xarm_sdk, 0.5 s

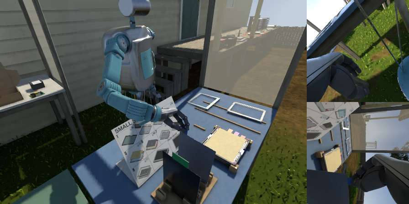R 493 -542 1130, 73 -5 -69, 24 96 18, 0, tips 15 43 124, 22 53 125, 3 53 126. L 90 255 733, 0 0 -100, -98 21 0, 40, tips 15 -19 125, 21 -75 125, 4 -75 126. Base. Camera 564 -1042 1552, -32 80 -50, 94 35 -4
right.set_servo_cartesian([493.4, -542.4, 1129.9, 165.4, 44.9, 155.7])
right.set_gripper_position(0)
right.move_thumb(15.1, 43.3, 123.9)
right.move_index(21.6, 52.8, 124.6)
right.move_middle(2.9, 52.9, 125.7)
left.set_servo_cartesian([90.4, 255.3, 732.5, 180.0, 0.1, -102.4])
left.set_gripper_position(358)
left.move_thumb(15.2, -19.1, 124.6)
left.move_index(21.0, -74.5, 124.9)
left.move_middle(4.2, -74.5, 125.5)
base.move(0.0, 0.0, 0.0)

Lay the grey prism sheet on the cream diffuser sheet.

right.set_servo_cartesian([440.8, -542.5, 1213.5, 165.2, 45.0, 155.6])
right.set_gripper_position(3)
right.move_thumb(20.2, 78.5, 103.6)
right.move_index(18.9, 31.3, 112.8)
right.move_middle(5.2, 38.2, 117.6)
left.set_gripper_position(361)
left.move_thumb(15.4, -18.9, 123.8)
left.move_index(21.0, -74.3, 124.8)
left.move_middle(4.2, -75.0, 125.0)
base.move(0.1, 0.2, 0.0)
